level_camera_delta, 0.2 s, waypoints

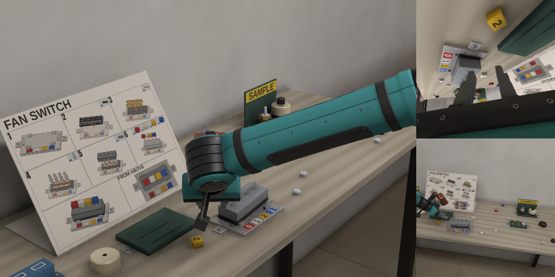R -8 636 1141, 0 73 68, -100 0 0, 36. Camera 715, -1 39 92, 100 3 0

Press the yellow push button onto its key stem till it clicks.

R479501476499475500500
